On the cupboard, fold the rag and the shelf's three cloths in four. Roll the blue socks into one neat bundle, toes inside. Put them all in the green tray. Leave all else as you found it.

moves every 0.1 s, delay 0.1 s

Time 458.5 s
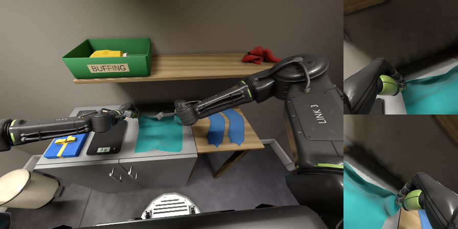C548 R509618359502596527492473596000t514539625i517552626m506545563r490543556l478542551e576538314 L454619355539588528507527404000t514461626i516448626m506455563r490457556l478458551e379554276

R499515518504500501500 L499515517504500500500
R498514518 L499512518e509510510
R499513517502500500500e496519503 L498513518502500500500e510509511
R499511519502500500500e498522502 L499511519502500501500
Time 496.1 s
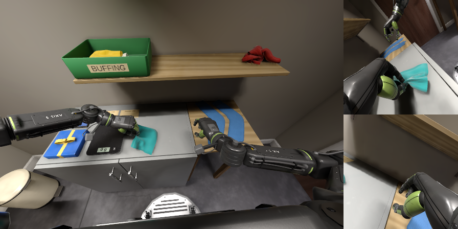C548 R530617333476586544493453588017t515524624i515569625m506543574r490540566l479539560e619582273 L452629330531595503405531493000t516460622i517445623m507455563r490457556l478458551e378555276

L489513498501500493500
L492510499501500495500
L495506499500500497500
L498503499
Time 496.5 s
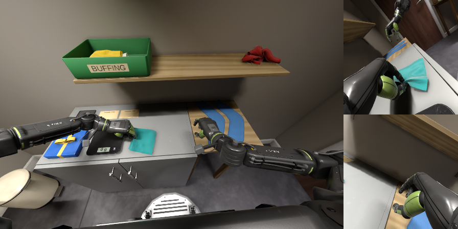C548 R530617333476586544493453588017t515524624i515569625m506543574r490540566l479539560e619582273 L448635329541591503409541493000t516460622i517445623m507455563r490457556l478458551e377563273

hold
hold
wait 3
L501498499
hold
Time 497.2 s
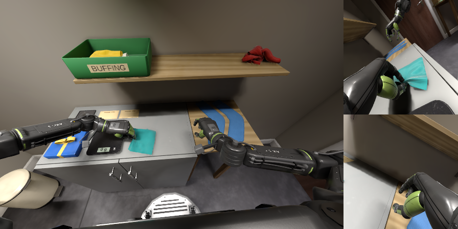C548 R530617333476586544493453588017t515524624i515569625m506543574r490540566l479539560e619582273 L447636329542591503409542493000t516460622i517445623m507455563r490457556l478458551e377563273

L501499499
hold
hold
L502496499500499500500
L503492499499498501500
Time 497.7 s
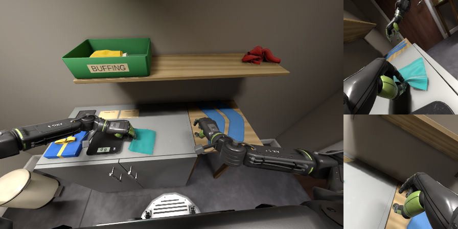C548 R530617333476586544493453588017t515524624i515569625m506543574r490540566l479539560e619582273 L447636329542591503409542493000t516460622i517445623m507455563r490457556l478458551e377563273

L505487500498496502500
L507482500498494503500
L509478500498492504500
L509476500497491504500
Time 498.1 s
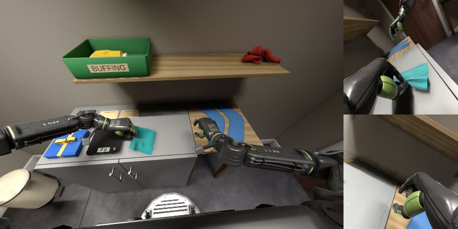C548 R530617333476586544493453588017t515524624i515569625m506543574r490540566l479539560e619582273 L450630329538592503409538485000t516460622i517445623m507455563r490457556l478458551e376560272

L510476500497491503500
L509477500498490503500
L507479499498490502500
L506482499498490501500
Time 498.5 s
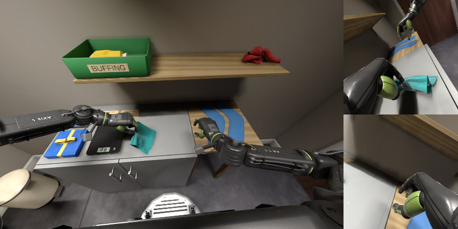C548 R530617333476586544493453588017t515524624i515569625m506543574r490540566l479539560e619582273 L454620330533594504410533471000t515460622i517445623m507455563r490457556l478458551e375551271

L504485499499490500500
L503488500500490500500
L502490500500489499500
L502491501500488498500
